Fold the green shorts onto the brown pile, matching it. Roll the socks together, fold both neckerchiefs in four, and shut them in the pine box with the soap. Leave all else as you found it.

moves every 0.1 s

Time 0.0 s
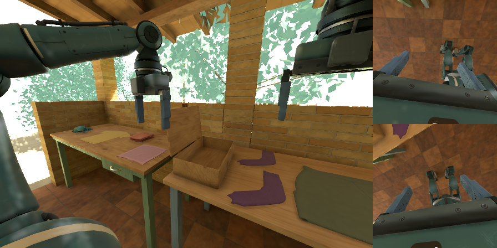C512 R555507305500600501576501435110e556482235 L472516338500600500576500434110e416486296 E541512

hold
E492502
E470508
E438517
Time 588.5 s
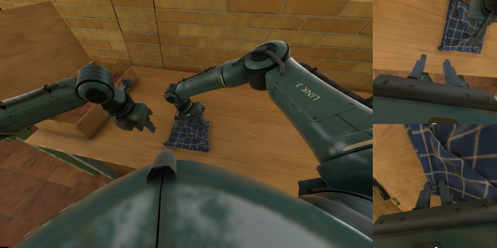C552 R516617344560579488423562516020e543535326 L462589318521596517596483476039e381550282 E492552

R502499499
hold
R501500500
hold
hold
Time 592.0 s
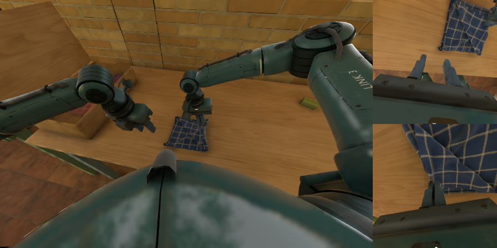C552 R513610342527596495406527519003e564526325 L462589318521596517596483476039e381550282 E492552

hold
hold
R501502501e498498500
R501505501
R502508501
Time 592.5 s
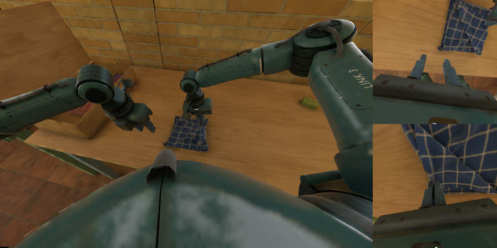C552 R513610342527596495406527519003e564526325 L462588318521596517596483477039e381550282 E492552

R504512500
R504513501
R504513501
R503510501
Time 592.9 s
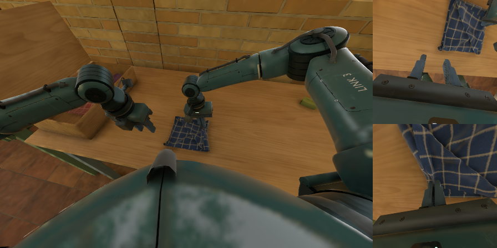C552 R515616343527596494406527519003e564529325 L462588318521596517596483476039e381550282 E492552

R502506501
R501503500
hold
hold
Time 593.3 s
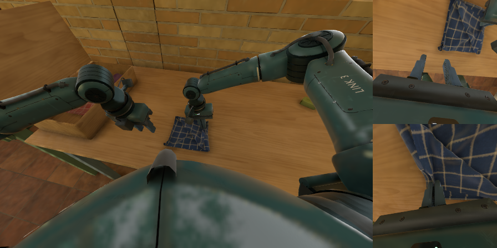C552 R515617343527596495406527519003e565530326 L462588318521596517596483476039e381550282 E492552

hold
R501500500500500500510
R503499500500500500519
R505499499
R506498499500500500521
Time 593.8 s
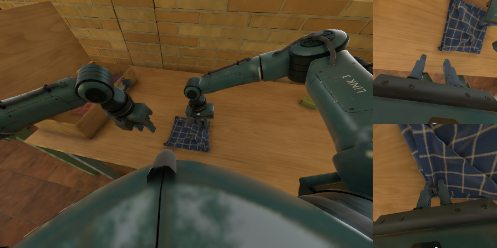C552 R516617343527596495406527519022e566529325 L462588318521596517596483476039e381550282 E492552

R506498498
R506498499
R504499499
hold
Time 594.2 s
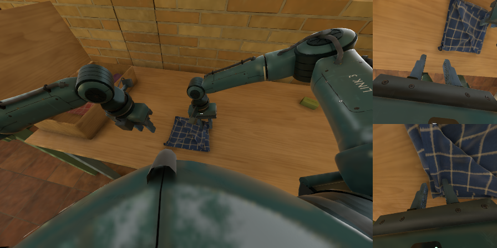C552 R519616342527596495406527519034e568529325 L462588318521596517596483476039e381550282 E492552

hold
hold
R500494500500500501503
R501489500501500504506
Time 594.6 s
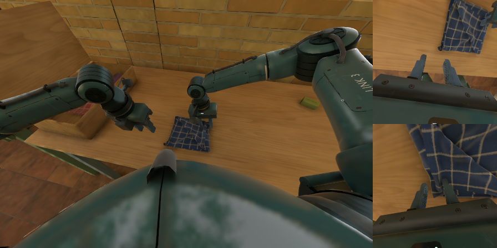C552 R519615342525597495405526519039e569528325 L462588318521596517596483476039e381550282 E492552

R503486501502500507500e519488494
R505486503502500510500
R507489511502500512500
R509494518502500514500
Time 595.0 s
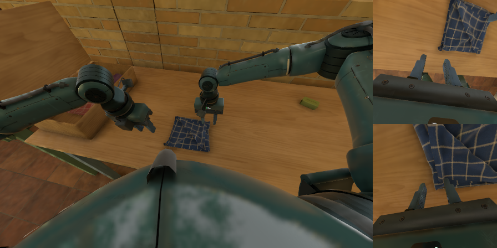C552 R521609345510599498402510520040e579525322 L462588318521596517596483476039e381550282 E492552

R509497519502500511500
R507499516502500508500
R504500509
hold
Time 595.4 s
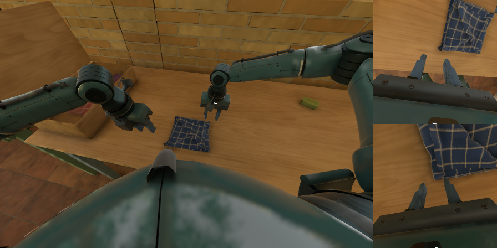C552 R524609351500600500402500520040e586527318 L462589318521596517596483476039e381550282 E492552

hold
hold
R499506500
R499512499
R499515499
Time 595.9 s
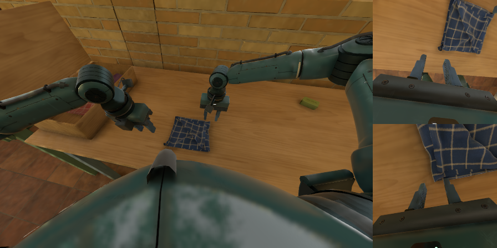C552 R524611351500600500402500520040e586528319 L462589318521596517596483476039e381550282 E492552

R499515499
R499515499
R500514500
R500509500
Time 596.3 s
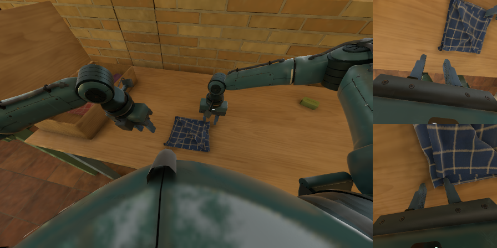C552 R523618350500600500402500520040e584531320 L462588318521596517596483476039e381550282 E492552

hold
hold
hold
R500503500e498498501
R500505500
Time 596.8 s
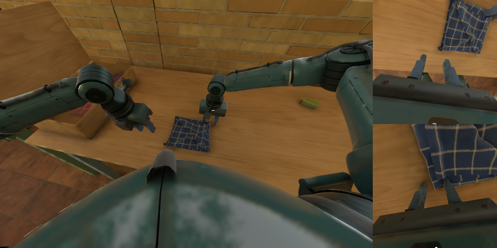C552 R523619351500600500402500520040e584532320 L462589318521596517596483476039e381550282 E492552

hold
hold
hold
R500502500
R500503500
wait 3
R499503500500500500494
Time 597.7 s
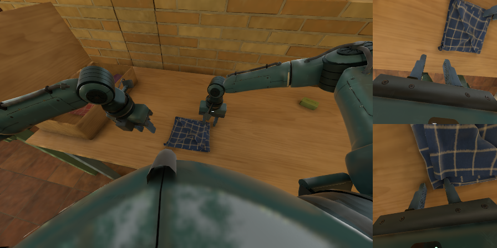C552 R523620351500600500402500520040e584532320 L462589318521596517596483476039e381550282 E492552

R497503500500500500487
R496503501
R497503501500500499489
R498503501
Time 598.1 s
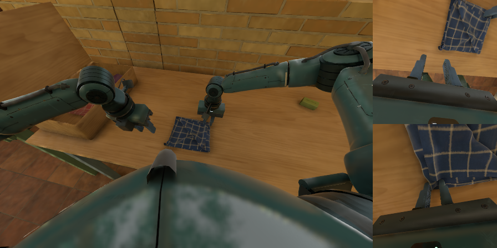C552 R521620351499600500402499520020e583533321 L462589318521596517596483476039e381550282 E492552

R498503501500501499493
R497503501
R496503501500500500493
R496503501500500500493
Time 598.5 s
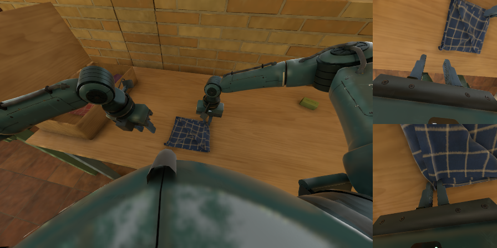C552 R520620351499600500402499520011e581533321 L462589318521596517596483476039e381550282 E492552

R496503501500500500495
R497503500500500500495
R499503500500500500495
R500503500500500499495
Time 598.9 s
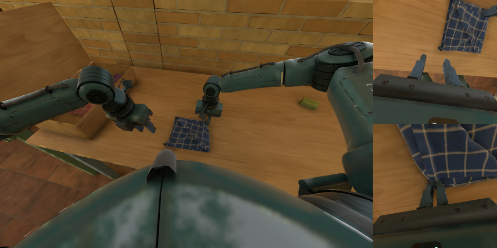C552 R519620352500600500402499520009e581533321 L462589318521596517596483476039e381550282 E492552

hold
hold
R499499499
R497494498
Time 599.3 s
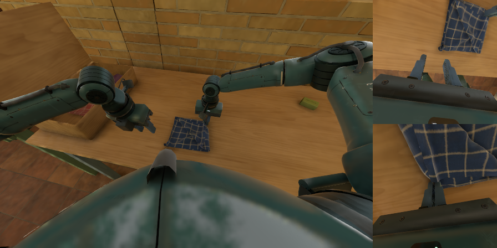C552 R519620351500600500402500520003e580533321 L462589318521596517596483476039e381550282 E492552

R495488497
R492481496
R490477494498500501500
R488476492497500501500e497487500
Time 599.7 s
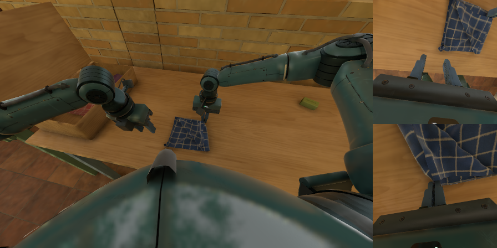C552 R515611349499600499402500520003e580530321 L462589318521596517596483476039e381550282 E492552

R486476490496500501500e494488501
R484476489495500501500e491489502
R483477488495500501500
R483478488496500501500
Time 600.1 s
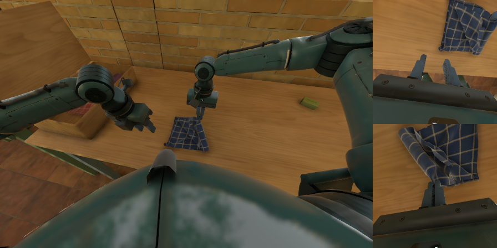C552 R508601344498600492402500520003e577524322 L462588318521596517596483476039e381550282 E492552

R482479487497500502500
R482480487497500504500
R484483488497500503500
R486485489498501503500
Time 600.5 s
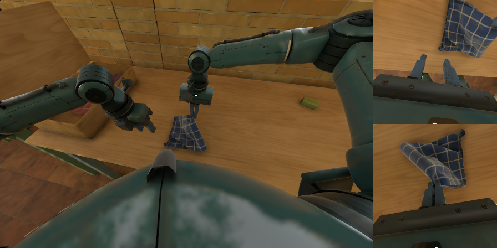C552 R501593338494599488402497520003e575521322 L462589318521596517596483476039e381550282 E492552

R488488491
R492492494499500502500
R496496497
hold
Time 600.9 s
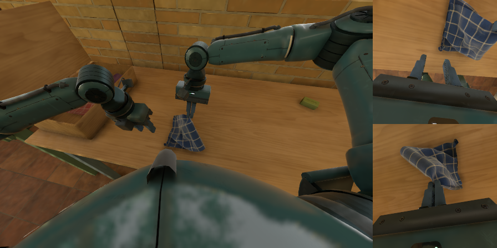C552 R498590336492599487402495521003e574520322 L462589318521596517596483476039e381550282 E492552

hold
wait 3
R499495500
R498488501
R497480502e498488498
